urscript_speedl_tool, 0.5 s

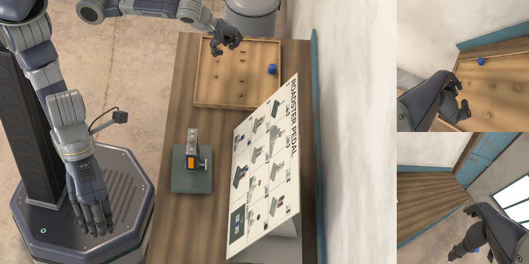R -196 1212 739, 0 100 0, 35 0 -94, 96, tips 15 -12 123, 21 106 124, 4 106 125, -13 107 122, -28 104 102. L 102 1456 1444, 4 100 -7, -84 -1 -54, 14, tips 17 -27 106, 17 -68 108, 6 -43 74, -10 -40 66, -21 -39 59. Base. Camera 1524, 1 79 61, 100 -1 0

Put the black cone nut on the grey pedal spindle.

speedl(in_tool([0.001, 0.000, 0.000, 0.00, 0.00, 0.00]), a=5) # right
rq_move(0) # right
set_thumb([0.000, 0.000, 0.000]) # right
set_index([0.000, 0.000, 0.000]) # right
set_middle([0.000, 0.000, 0.000]) # right
set_ring([0.000, 0.000, 0.000]) # right
set_little([0.000, 0.000, 0.000]) # right
speedl(in_tool([-0.110, -0.113, 0.067, 0.03, -0.01, -0.21]), a=5) # left
rq_move(217) # left
set_thumb([0.000, 0.000, 0.000]) # left
set_index([0.000, 0.000, 0.000]) # left
set_middle([0.000, 0.000, 0.000]) # left
set_ring([0.000, 0.000, 0.000]) # left
set_little([0.000, 0.000, 0.000]) # left
set_base([0.000, 0.000, 0.000])
